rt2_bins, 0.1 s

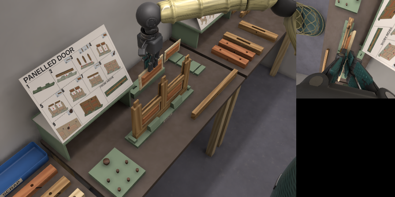R 794 -68 379, 0 -7 -100, 100 -7 1, 6. Camera 285 661 1187, 38 -54 -75, -81 -58 0

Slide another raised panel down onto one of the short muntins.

0 126 131 122 128 128 128 254
